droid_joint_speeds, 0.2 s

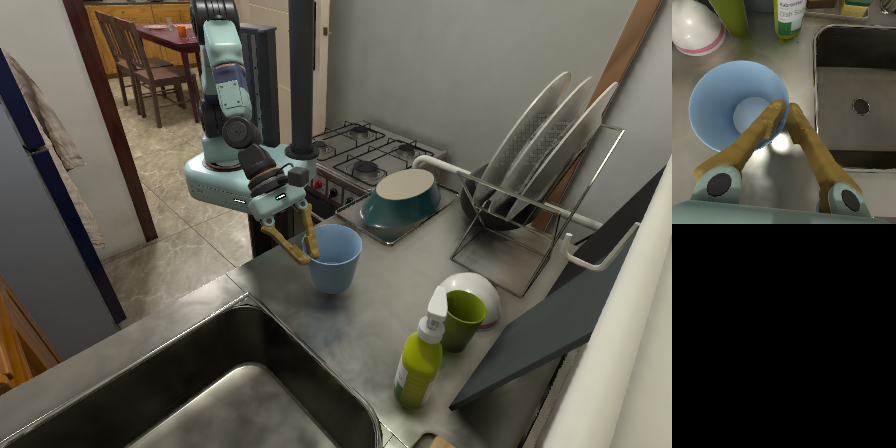R joints -44 18 126 -67 -17 -117, 296 311 105, 29 64 -71, 82 -54 -16, 1. Torso joints 733. Camera 698 486 493, -77 -25 -59, -34 94 5

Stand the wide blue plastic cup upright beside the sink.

[0.01, 0.00, 0.04, 0.10, -0.02, -0.11, 1.00, 0.000]
